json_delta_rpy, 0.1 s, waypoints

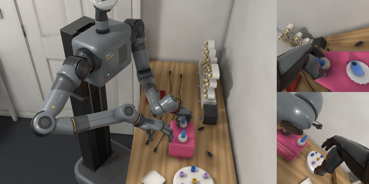R 480 -142 230, 33 7 -94, 82 48 32, 75, tips 16 1 123, 28 92 124, 6 92 125, -17 92 121. L 487 91 124, -1 -1 -100, -35 -94 1, 39, tips 17 -20 123, 26 -76 124, 6 -76 124, -15 -74 121. Base. Camera 890 -936 1284, -42 63 -66, 83 56 0

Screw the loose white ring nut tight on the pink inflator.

{"right": {"position": {"x": -0.6, "y": 1.6, "z": 0.6}, "rotation": {"roll": -0.1, "pitch": 0.0, "yaw": 0.0}, "thumb": {"thumb_x": 0.1, "thumb_y": 0.1, "thumb_z": 0.0}, "index": {"index_x": -0.4, "index_y": 0.3, "index_z": 0.0}, "middle": {"middle_x": 0.0, "middle_y": 0.2, "middle_z": 0.0}, "ring": {"ring_x": 0.3, "ring_y": 0.2, "ring_z": 0.0}}, "left": {"position": {"x": 0.4, "y": 1.8, "z": 1.1}, "rotation": {"roll": 0.1, "pitch": 0.0, "yaw": -11.0}, "grip": 0.42, "thumb": {"thumb_x": 0.2, "thumb_y": 3.4, "thumb_z": 0.4}, "index": {"index_x": 0.0, "index_y": -1.0, "index_z": 1.0}, "middle": {"middle_x": 0.0, "middle_y": 5.7, "middle_z": 0.4}, "ring": {"ring_x": -0.1, "ring_y": 3.1, "ring_z": 0.0}}, "base": {"forward": 0.1, "left": 0.0, "turn_left": 0.0}}
